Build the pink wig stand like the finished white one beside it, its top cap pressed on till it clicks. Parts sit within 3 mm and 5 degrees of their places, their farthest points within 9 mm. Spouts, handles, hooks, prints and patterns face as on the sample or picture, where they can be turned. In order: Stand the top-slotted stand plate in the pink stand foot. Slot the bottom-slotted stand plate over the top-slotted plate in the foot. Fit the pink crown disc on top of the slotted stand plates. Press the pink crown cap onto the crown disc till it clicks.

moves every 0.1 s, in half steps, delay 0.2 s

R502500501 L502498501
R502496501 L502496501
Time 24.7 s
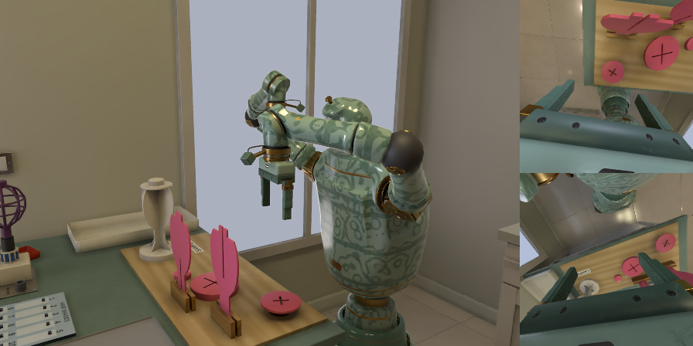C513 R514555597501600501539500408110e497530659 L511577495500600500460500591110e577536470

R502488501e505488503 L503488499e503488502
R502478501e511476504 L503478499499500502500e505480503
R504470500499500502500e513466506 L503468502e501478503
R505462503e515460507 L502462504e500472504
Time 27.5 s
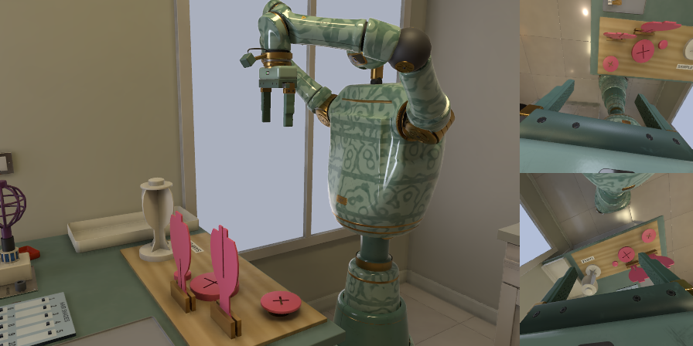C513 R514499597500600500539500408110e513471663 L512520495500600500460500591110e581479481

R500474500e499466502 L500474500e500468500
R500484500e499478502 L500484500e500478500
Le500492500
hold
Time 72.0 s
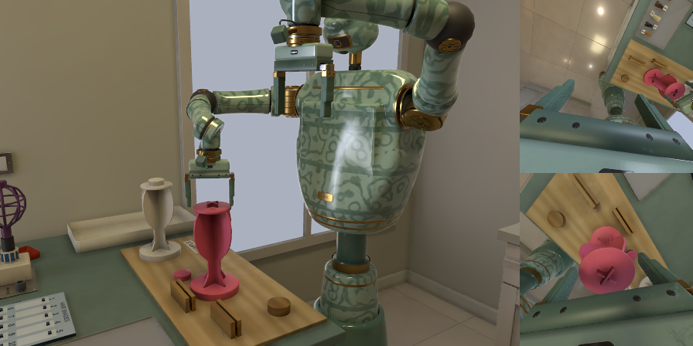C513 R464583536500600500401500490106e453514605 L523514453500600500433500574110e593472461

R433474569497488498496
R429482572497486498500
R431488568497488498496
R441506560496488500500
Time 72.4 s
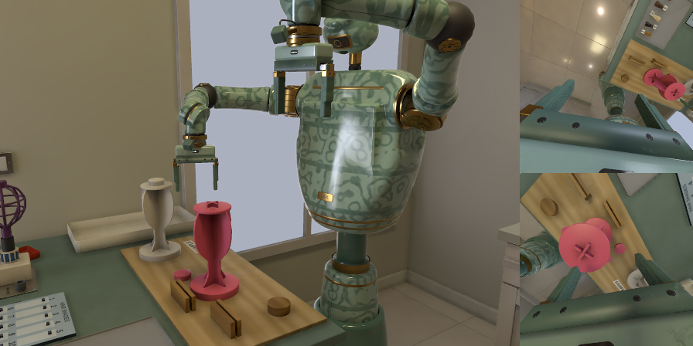C513 R450575550501600496402500480098e453510624 L522514453500600500433500574110e593472461

R455528548497486501496
R470554531497486501500
R481574516496488500496
R493592508497488498500
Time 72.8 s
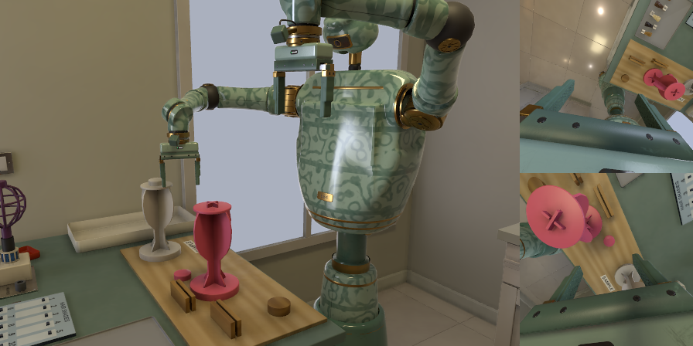C513 R440577560503600494404501472090e454511633 L522514453500600500433500574110e593472461

R499600502497486498496
R503604499496486500500
R504604498494488499500
R504608498494488499500
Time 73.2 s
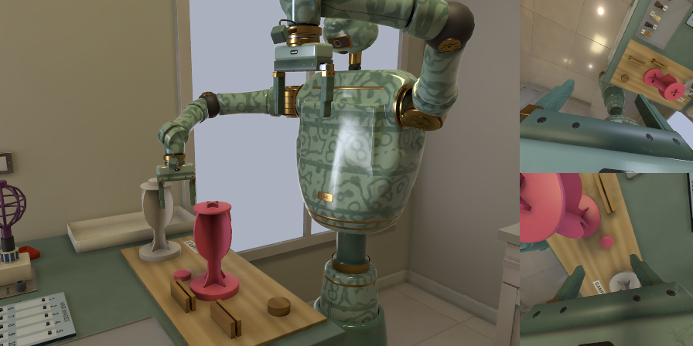C513 R437596563505600491408501462082e454519632 L522514453500600500433500574110e593472461

R503606499496486500500
R504600498496486500500
R504596498495488501500
R503582499496492500500
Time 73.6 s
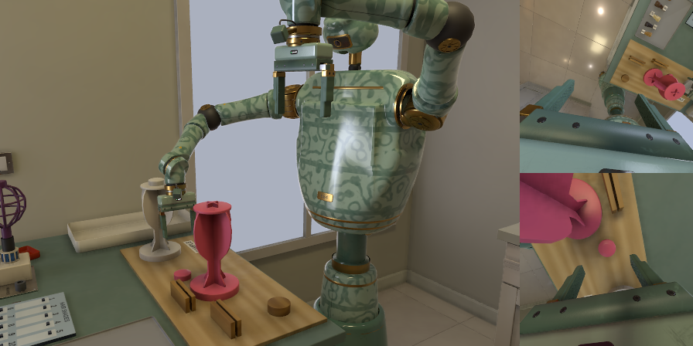C513 R437619563507599489412501453082e455531628 L522514453500600499433500574110e593472461

R503564499496494500500
R501542498497496501500
R500524500
R501510498
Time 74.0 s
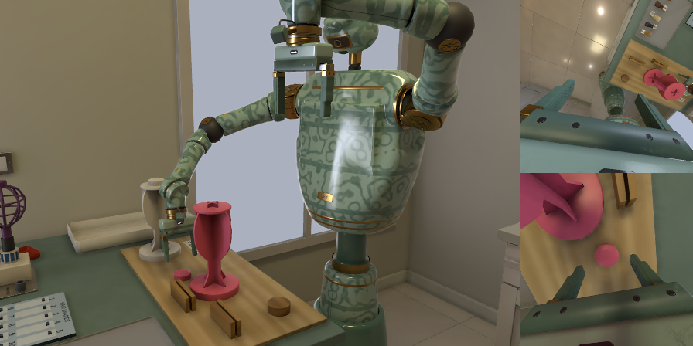C513 R437638562509599486416500446082e457541622 L522514453500600499433500574110e593472461

hold
hold
hold
hold
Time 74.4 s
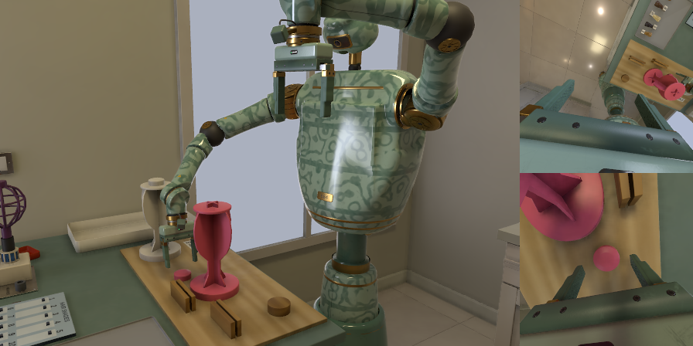C513 R437641562509599486416500446082e458543621 L522514453500600500433500574110e593472461

R502506501500498500500
R503514499
R501524498
R501530498499500497500
R503532499
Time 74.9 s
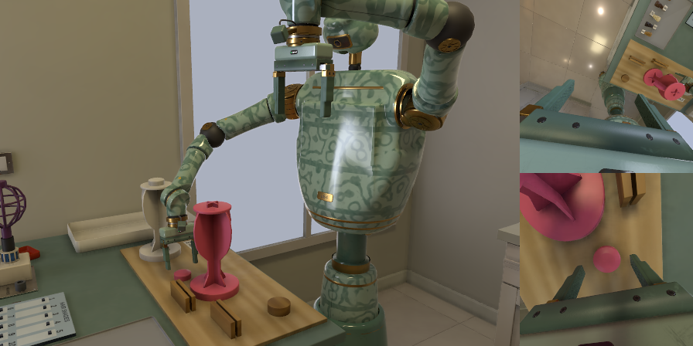C513 R437643562509599486416500445082e458544620 L522514453500600500433500574110e593472461

R503530499500500500500
R500522500
R500512500
R500504500
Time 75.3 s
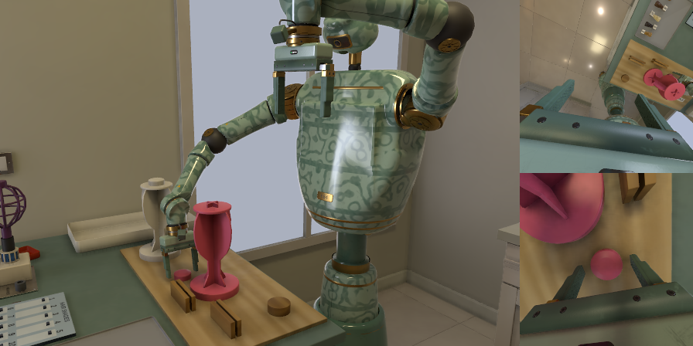C513 R438650562510598486416501445082e460549616 L522514453500600500433500574110e593472461

hold
hold
R502500501500500500460
R502500501500500500460
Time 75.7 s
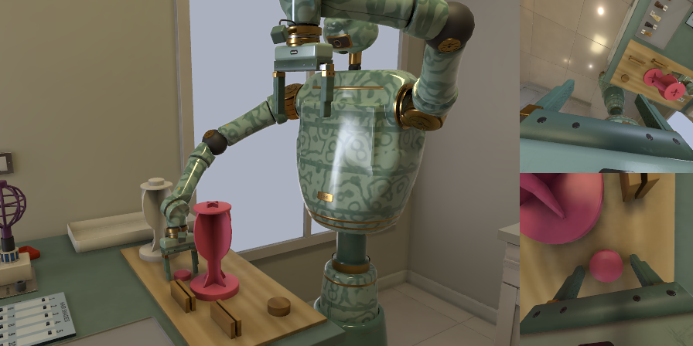C513 R438651562510598486416501445082e460550616 L522514453500600500433500574110e593472461

R500498500500500500460
R500498500500500500490
R500500500500500500490
R502500501500500500490
hold
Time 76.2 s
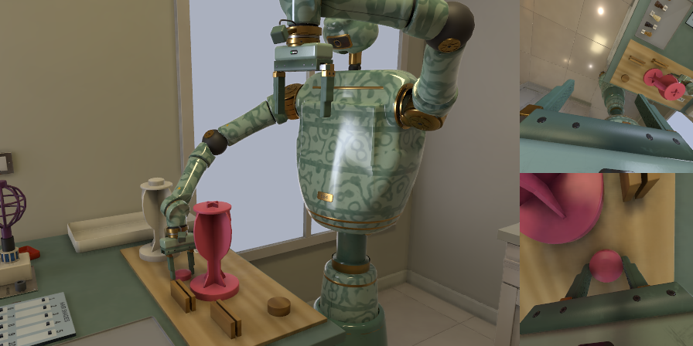C513 R438651562510598486416501445054e460550616 L522514453500600500433500574110e593472461

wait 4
R500488500
R500476500
R500458500
R500438500
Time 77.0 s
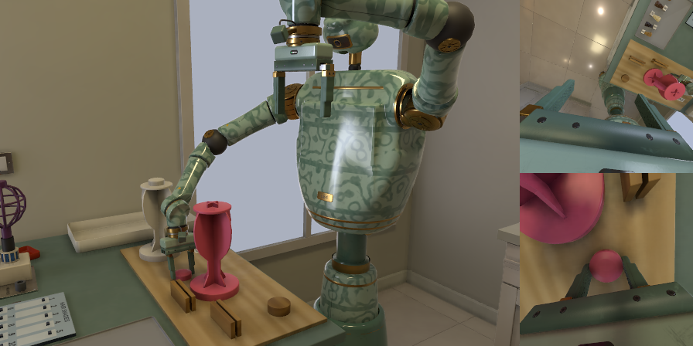C513 R438650562510598486416501445054e460549616 L522514453500600500433500574110e593472461

R499418502
R499406502
R500398500
R500394500
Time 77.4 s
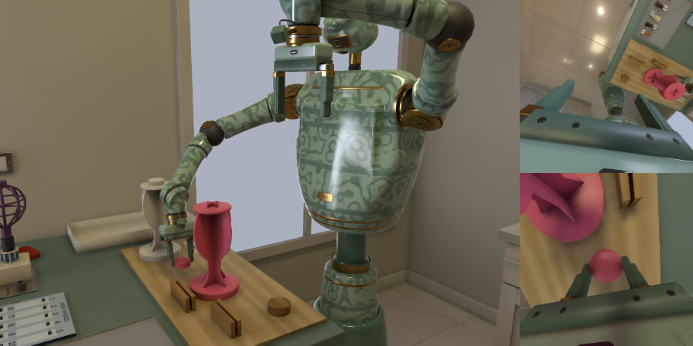C513 R438638562510599486416500445054e457541622 L522514453500600500433500574110e593472461

R500394500
R500394500
R500394500
R500394500
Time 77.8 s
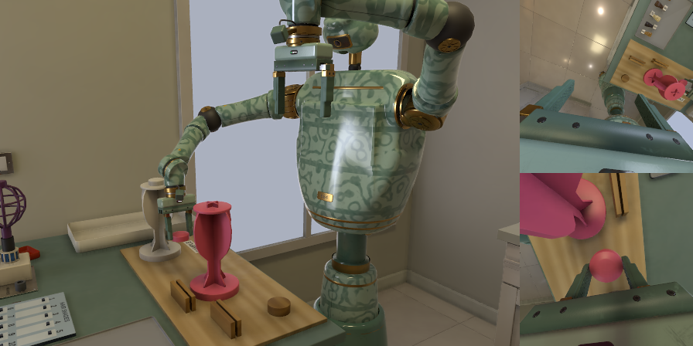C513 R438616562510599486416500445054e455529630 L522514453500600500433500574110e593472461

R501394498e499452513
R501394498502500501500e500452512
R500396500e500456507
R503396499
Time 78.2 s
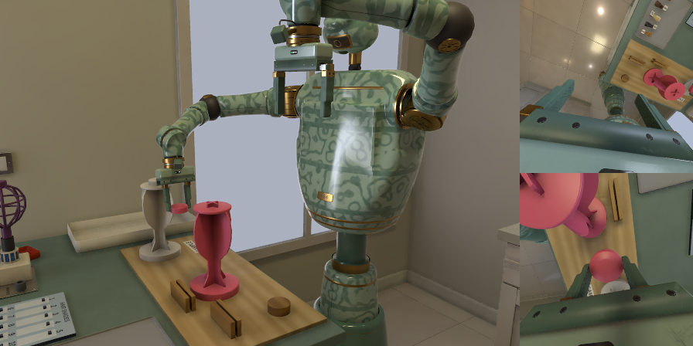C513 R438593562510598486416500445054e455519635 L522514453500600500433500574110e593472461

R511412493
R521430485
R536458475
R549482464
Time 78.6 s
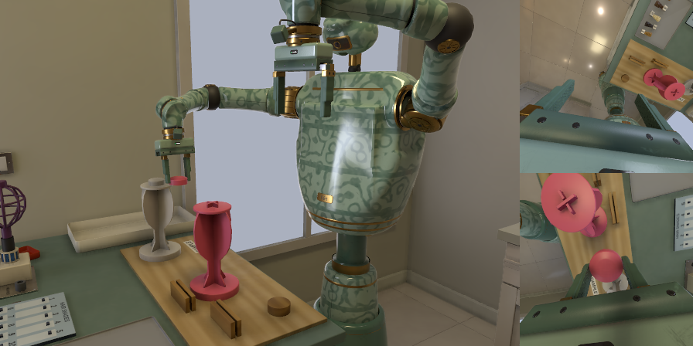C513 R439569561509599486416500445054e455509636 L522514453500600499433500574110e593473461

R562508456
R573526448
R572536450
R567538454
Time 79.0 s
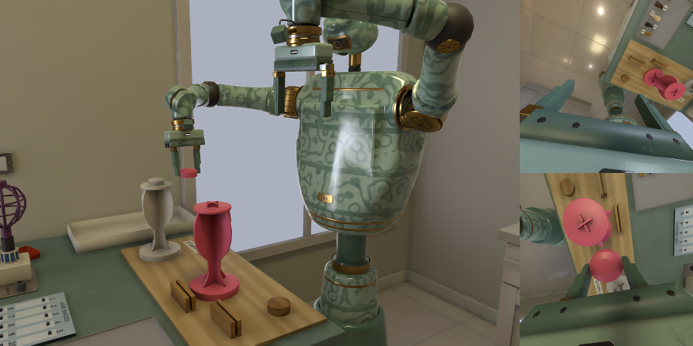C513 R451568553509599487416500445054e454509630 L522514453500600499433500574110e593473461

R551534465
R536528475
R522520487
R510514495
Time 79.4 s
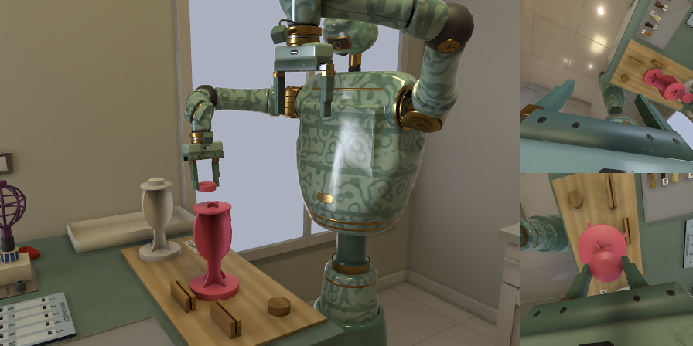C513 R463575544509599487416500445054e452512623 L522514453500600500433500574110e593473461

hold
hold
hold
hold
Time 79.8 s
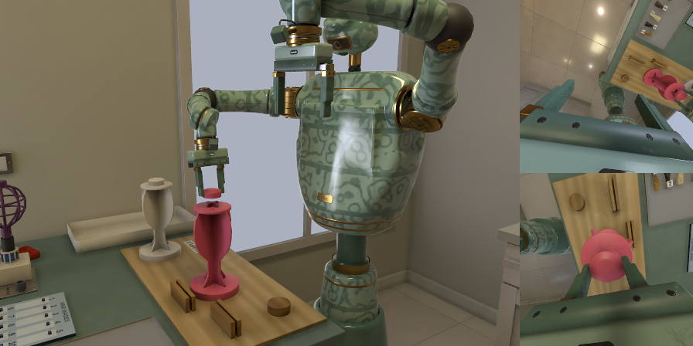C513 R465578542509599487416500445054e452514620 L522514453500600499433500574110e593473461

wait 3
R502500501
R502504501
R503508499499500497500
R503510499
R503514499
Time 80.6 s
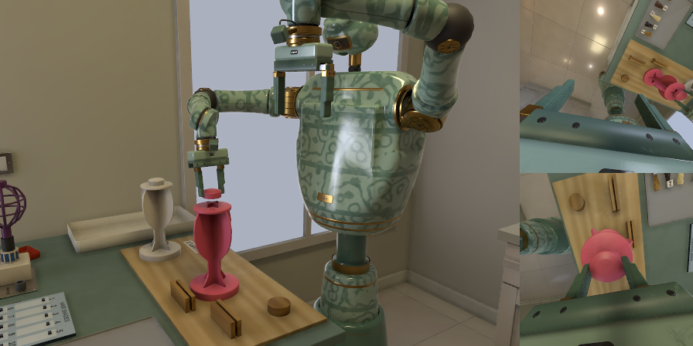C513 R466579542509599487416500445054e452514620 L522514453500600500433500574110e593473461

R502516501
R502516501
R500518500
R500518500
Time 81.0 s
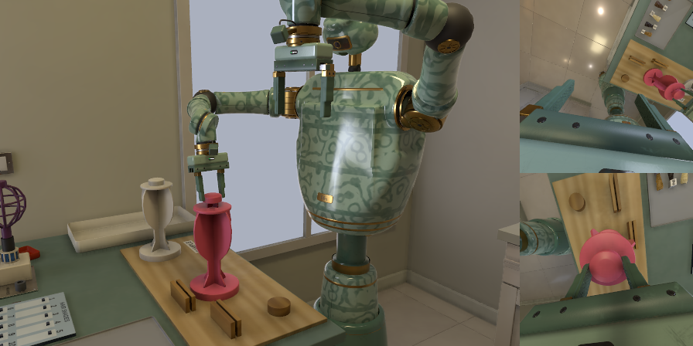C513 R466582542510599486416501445054e452516620 L522514453500600500433500574110e593473461

R502516501
R502510501
R502506501
R500508500
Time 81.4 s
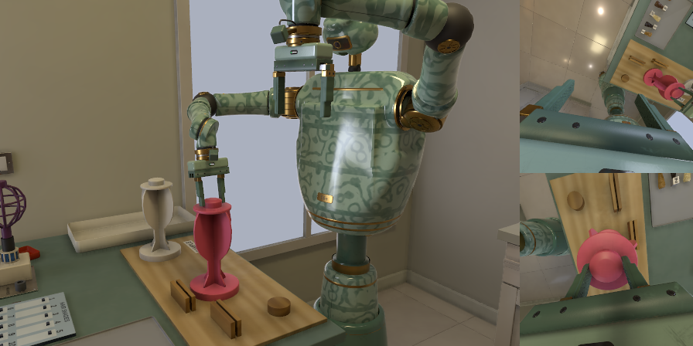C513 R466585542510599486416501445054e452518620 L522514453500600500433500574110e593473461

hold
hold
hold
R502510501
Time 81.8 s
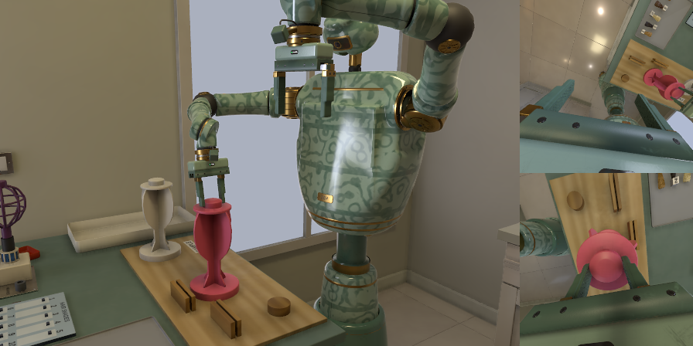C513 R466586542510599486416501445054e452518620 L523514453500600499433500574110e593473461

R502516501
R502524501
R499534502
R499540502
R498546503
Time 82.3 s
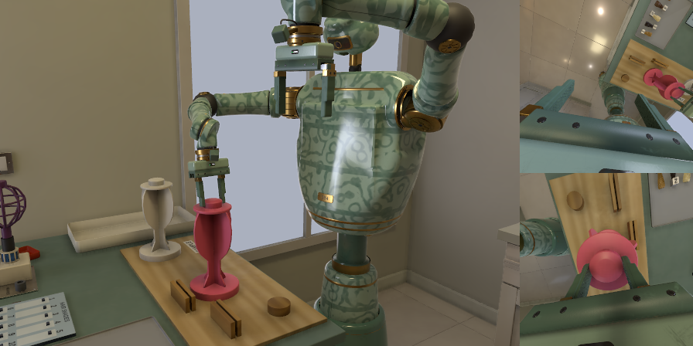C513 R466586542510599486416500445054e452518619 L523514453499600499433500574110e593473461

R498546503
hold
R498540503
R498532503
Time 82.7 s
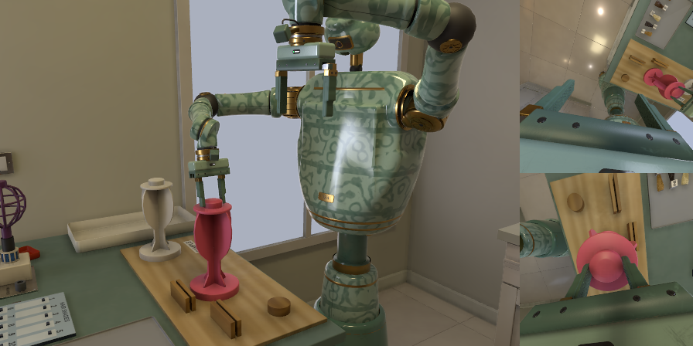C513 R466586542510598484417500445054e452519620 L524514453499600499433500574110e593473461

R498518503
R498502503504500500500
R501494503
R502486501
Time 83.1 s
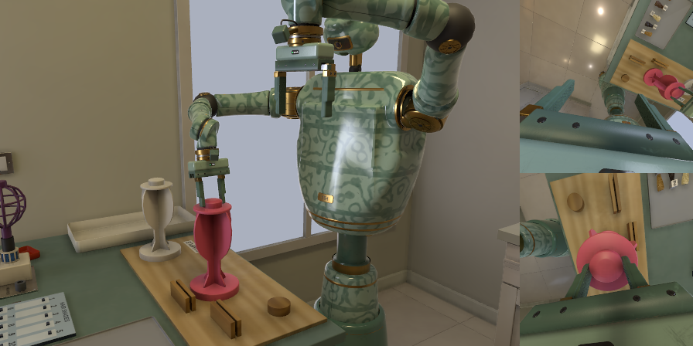C513 R466586542510598485417500445054e452519620 L523514453499600500433500574110e593473461

hold
R502492504
hold
hold
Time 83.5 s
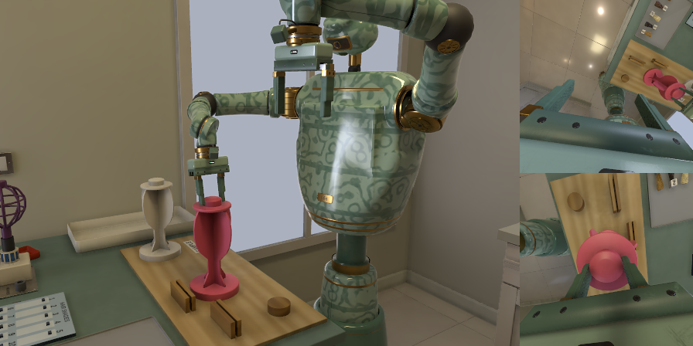C513 R466584542510598486417500445054e452518620 L523514453500600500433500574110e593473461

hold
hold
R502502501
R502506501
R502510501
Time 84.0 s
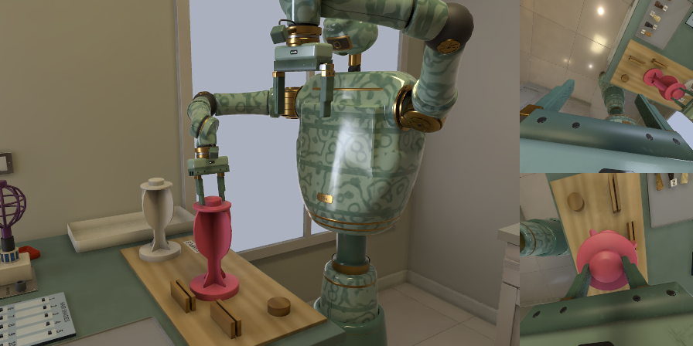C513 R466584542510598485416500445054e452517620 L522514453500600500433500574110e593473461

R501510503
hold
hold
R502504501
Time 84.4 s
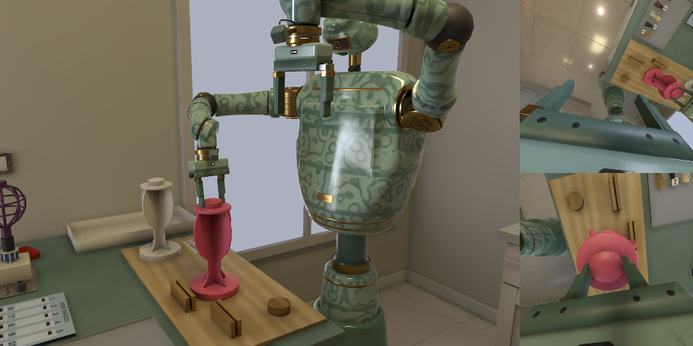C513 R466586542510598485417500445054e452518620 L522514453500600500433500574110e593473461

hold
R501504503503500499528
hold
hold
hold
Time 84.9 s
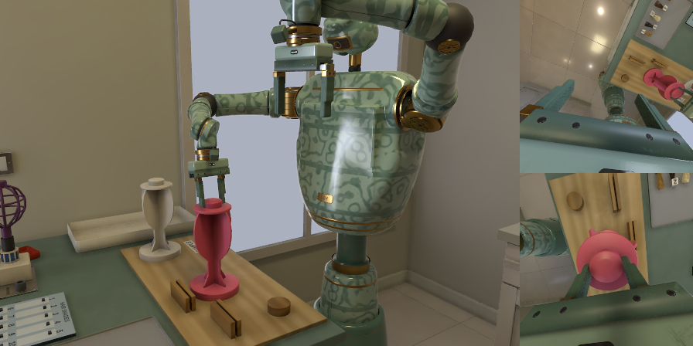C513 R466586542510599486416500445069e452518620 L523514453500600500433500574110e593473461

hold
hold
R500494500
R500486500
R501472498
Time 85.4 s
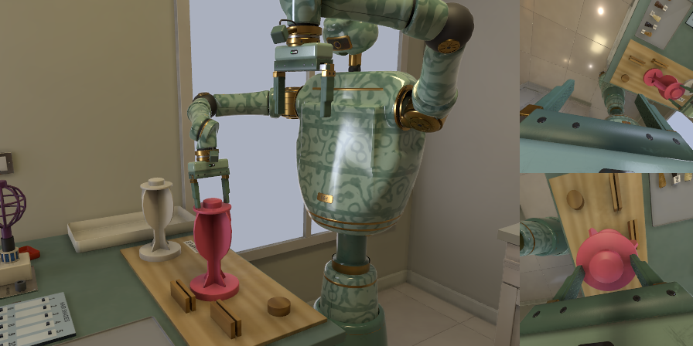C513 R466586542510599487417501445082e452518620 L522514453500600500433500574110e593473461

R503460499
R504448498502500501500
R506438494505500503500
R511428486510500506500
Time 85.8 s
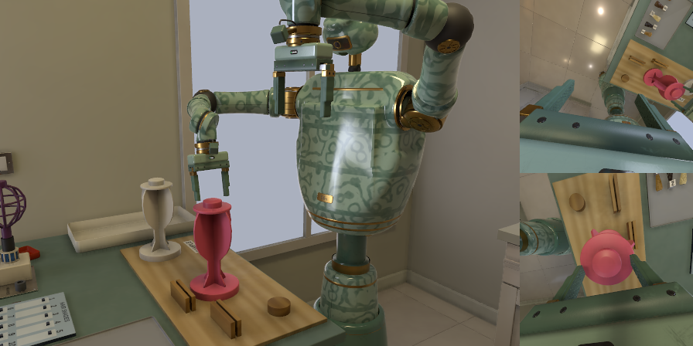C513 R466579542510599487416501445082e452516620 L522514453500600500433500574110e593473461

R512424479514500508500
R513430478513500510500
R513442482513500510500
R510458487510500506500
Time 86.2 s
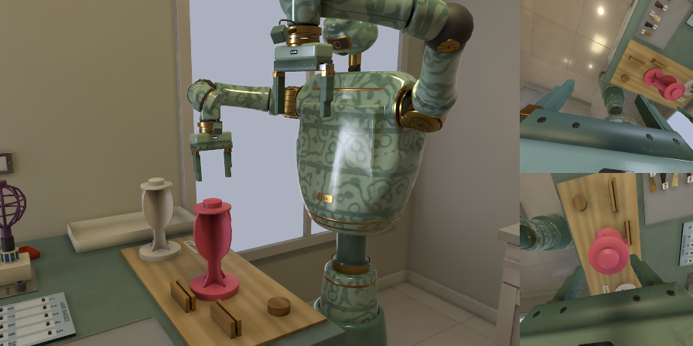C513 R468564539505600494416501445082e452507614 L522514453500600499433500574110e593473461

R505472491507500504500
R504488498
hold
hold
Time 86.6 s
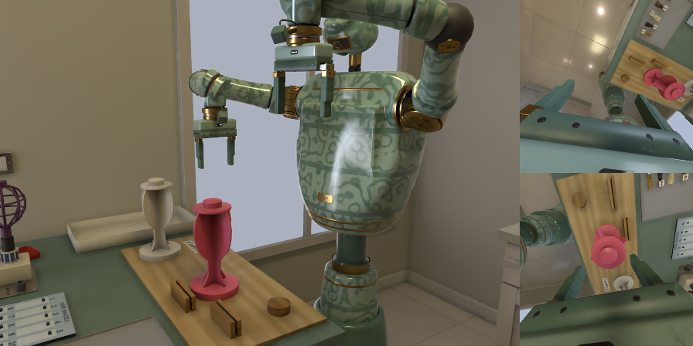C513 R470556536500600500416500445082e454499606 L522514453500600499433500574110e593473461

hold
hold
hold
hold
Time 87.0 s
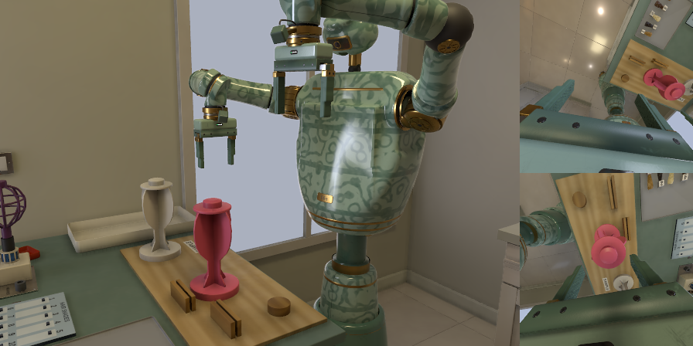C513 R470556536500600500416500445082e454499606 L522514453500600500433500574110e593473461

hold
hold
hold
hold
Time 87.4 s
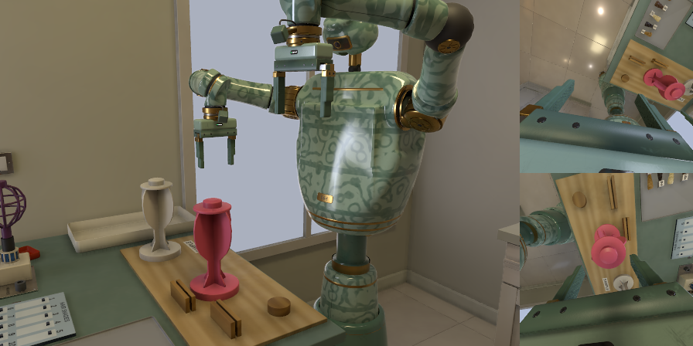C513 R470556536500600500416500445082e454499606 L522514453500600500433500574110e593473461

done
